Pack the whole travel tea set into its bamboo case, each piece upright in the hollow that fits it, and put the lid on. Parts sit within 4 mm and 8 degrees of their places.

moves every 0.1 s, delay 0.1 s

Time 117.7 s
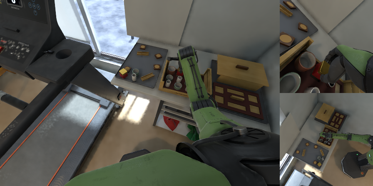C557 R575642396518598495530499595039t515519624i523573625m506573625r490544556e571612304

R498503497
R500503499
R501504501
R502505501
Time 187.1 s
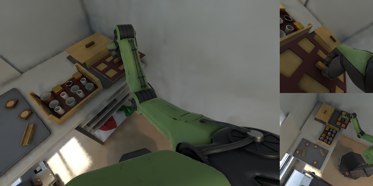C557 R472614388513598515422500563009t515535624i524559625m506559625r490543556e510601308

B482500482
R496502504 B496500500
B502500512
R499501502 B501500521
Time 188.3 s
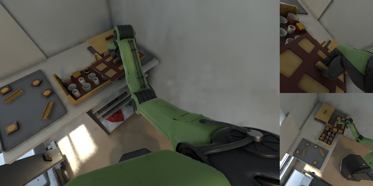C557 R472614388512598515422500563009t515535624i524559625m506559625r490543556e509601309

B500500581
B500500583
B500500584
B500500586
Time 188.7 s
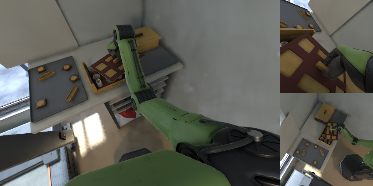C557 R471614388512598515422500563009t515535624i524559625m506559625r490543556e507601309

B500500585
B500500583
B500500581
B500500577
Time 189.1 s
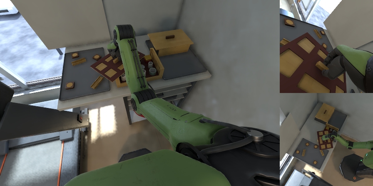C557 R471614388512598515422500563009t515535624i524559625m506559625r490543556e509601309

B500500572
B500500565
B500500559
B500500553
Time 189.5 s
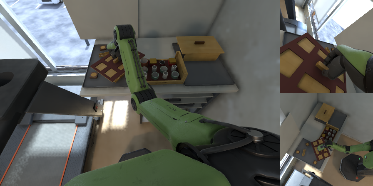C557 R472614388512598515422500563009t515535624i524559625m506559625r490543556e509601309

B500500546
R501499499 B500500538
B500500528
Rt502516495 B500500519
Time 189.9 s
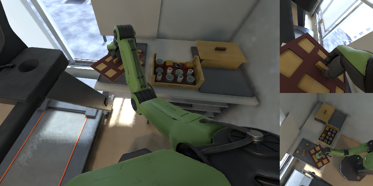C557 R472614388512598515422500563009t515535624i524559625m506559625r490543556e509601309

R501499500 B500500509
hold
hold
hold
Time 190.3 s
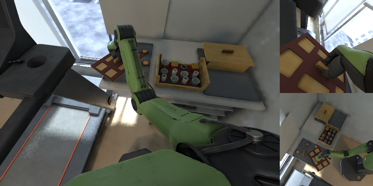C557 R472614388512598516422500563009t515535624i524559625m506559625r490543556e510601309

hold
R501498500
R508494499500502500500
R517490499501504500500
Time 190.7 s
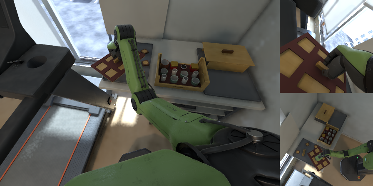C557 R472613388512598516422500563009t515535624i524559625m506559625r490543556e510601309

R530490499501508500500
R542493500501511500500
R551496500501514500500
R554497500502516500500
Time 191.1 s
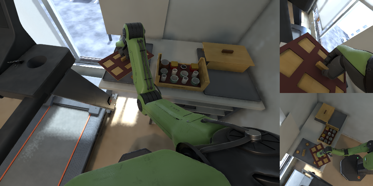C557 R486610388514598515431499572009t515535624i524559625m506559625r490543556e515604310

R554498499502517500500
R554498499503517500500
R554497499503517500500
R555497498503517499500
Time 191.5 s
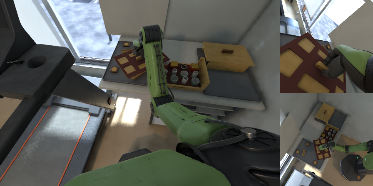C557 R509609388517597515450495587009t515535624i524559625m506559625r490543556e529610309

R555497498503517499500
R555498497503517499500
R554497497503518499500
R554497497503518499500
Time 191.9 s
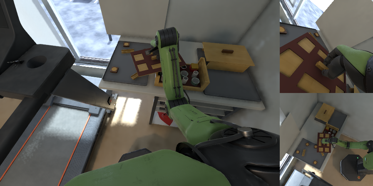C557 R531609387521597515474491596009t515535624i524559625m506559625r490543556e545613308

R554498497503518498500
R554498497503517498500
R553499497502517498500
R549501498502516498500
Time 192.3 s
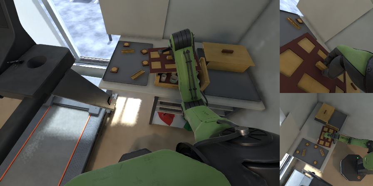C557 R554608386527596513499487599009t515535624i524559625m506559625r490543556e563613306

R539507498501513499500
R527511499501508499500
R514508499500504499500
hold
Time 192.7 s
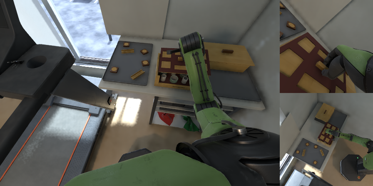C557 R568611386530595510515486598009t515535624i524559625m506559625r490543556e575611303

hold
hold
hold
hold
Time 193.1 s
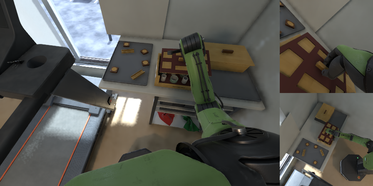C557 R569612386530595509515486598009t515535624i524559625m506559625r490543556e576611302

R499499499
hold
R499499500
R499499500
hold
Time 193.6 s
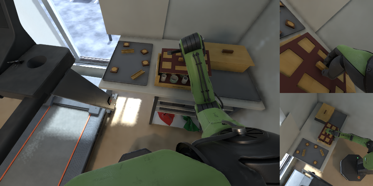C557 R569611386530595509515486598009t515535624i524559625m506559625r490543556e576611302

R499500499
R499505498502500500500
R499510498503500501500
R496510499503499502500
R492506500502499502500
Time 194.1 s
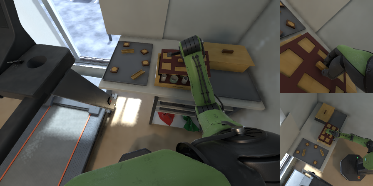C557 R568614385529595511515484598009t515535624i524559625m506559625r490543556e577612300

R493508500501499502500
R497512499
R499510494
R499504491499500499500
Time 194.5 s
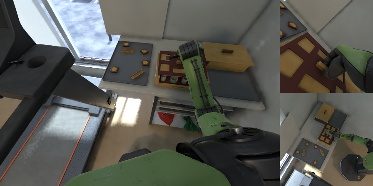C557 R566618386527595513514483597009t514535624i523559625m506559625r490543556e576614298

R498503494497500499500t504516494
R499508498495500499500
R499510501494500500500
R500509501494501500500
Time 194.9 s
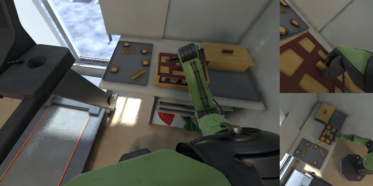C557 R567621384528596510514486598009t515535624i524559625m506559625r490543556e576615297

R500506501495501500500
R500506501496501500500
R501506501497500500500
R501505501498500500500
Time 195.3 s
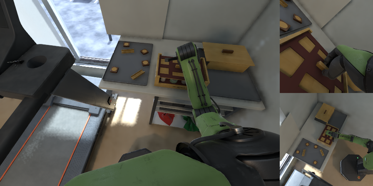C557 R567624384528596503515493599009t515535624i524559625m506560625r490543556e574615299

R501502501
hold
hold
R500500500t502512496i499492497m500494497
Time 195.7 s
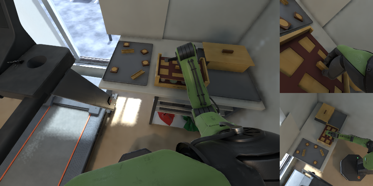C557 R567626384528596501515495599009t515535624i524559625m506559625r490543556e573615299

Rt501504499i500497499m500498499
R500499500t500499500i500501500m500501500
R500497500t500498500i500503500m500502500
R498489501m500503500
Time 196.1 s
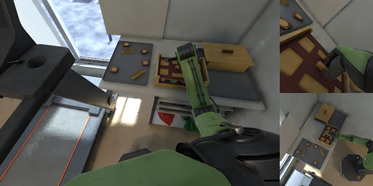C557 R567626385528596501515495599012t515533624i524560626m507560625r490543556e573615299

R493481503500499500500m500502500
R482479510500496502500
R470482517500494504500t500496500i500505500m500504500r500499504
R458489525499492507500t500487500i500513500m500512500r500498506
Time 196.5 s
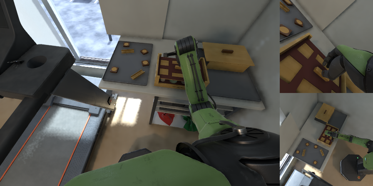C557 R562619388526597502511495599015t515532624i524562625m507563625r490543556e570613303

R450496531498491509500t500479500i500520500m500520500r500497507
R446501534498492509500i500516500r500499505
R445502534499492510500t500490500r500500504
R445504533499493509500
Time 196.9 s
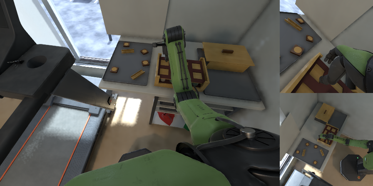C557 R541617400514599501500499600055t515512624i524582625m507582625r490540564e554608313

R445506532500493508500
R450512527500494507500
R458518522501495505500
R473528514501496503500
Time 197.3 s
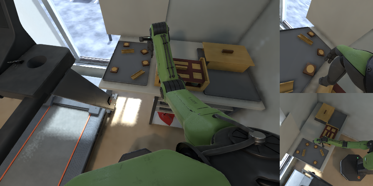C557 R519621412503600500491500600058t515510624i524583625m507584625r490541566e539599321

R486536507500497501500
R495538502
R499533501
R500519500
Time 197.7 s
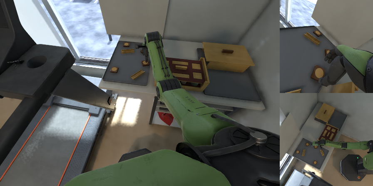C557 R513635415501600500487500599058t515510624i524583625m507584625r490541566e535598321

R500507500500500500500
hold
hold
R500503499
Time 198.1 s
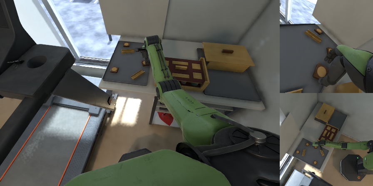C557 R513638415501600500487500599058t515510624i524583625m507584625r490541566e535599320

R500507498
R500509498
R499509499t500505500i500496500m500496500
R499510500t500506500i500495500m500495500
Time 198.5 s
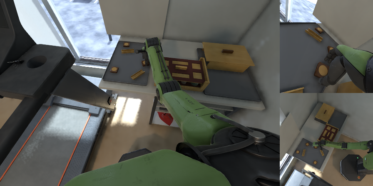C557 R513641414501600500487500599058t515510624i524583625m507583625r490541566e535600320

R500509500t500506500i500495500m500495500
R500506500t500504500i500495500m500495500
Rt500499500i500495500m500499500
R500501500i499500500
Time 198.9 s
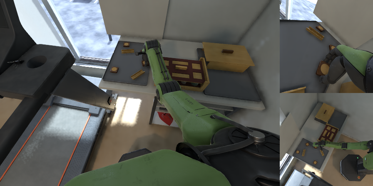C557 R513644414501600500487500599048t515515624i524577625m507578626r490541566e535601319

Rt501506499i499499499m500497499
Rt501513499i499496500m500494499r500500497
Rt501516498i500493499m499493498
R500498500t501514498r500500497
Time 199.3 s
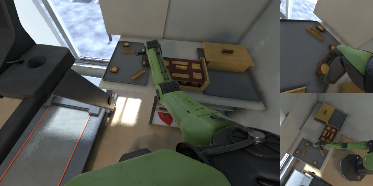C557 R513644414501600500487500599046t515516624i523577625m507578625r490541564e535601319

R500488500t500514498i499491499m500492498r500500497
R500474501
R500457500501501501500t500515498r500500497
R501448498502502501500
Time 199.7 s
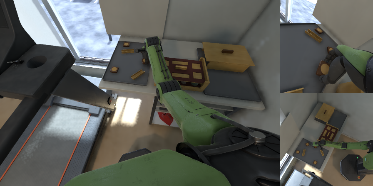C557 R513637414501600500487500599045t515516624i523576626m507577625r490541561e535600320

R506452492502504501500t501515498r500501497
R514463484500505501500
R525476470498508500500
R533484459497511500500r500501498
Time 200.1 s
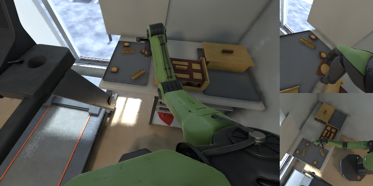C557 R517619410499600502493498600045t515516624i523576626m507577625r490542557e537600320

R538492450497513500500
R540497446498514499500
R537506449499514499500
R532513458500512499500
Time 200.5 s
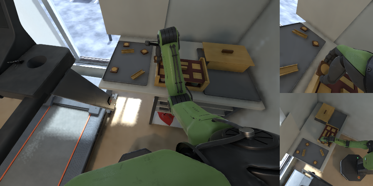C557 R533616389500600500512500599045t515516624i523576626m507577625r490542556e548611311

R523521472499508499500
R513524484499505499500
R505517494
R502507498499501500500
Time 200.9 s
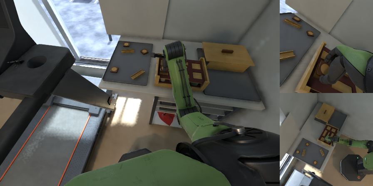C557 R541624379501600500523500597045t515516624i523576626m507577625r490542556e558619300

hold
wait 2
R498500500
R497502499
R498503499500500501500
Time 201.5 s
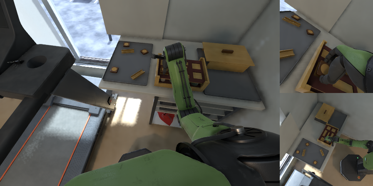C557 R541625379501600499523500597045t515516624i523576626m507577625r490542556e558619299

R500503500
R501503501500500500500
R501504501
R501503501
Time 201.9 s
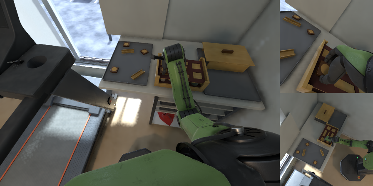C557 R541626379500600500523500597045t515516624i523576626m507577625r490542556e558620299

R500502500
hold
hold
Rt501508499i500496499m500497499
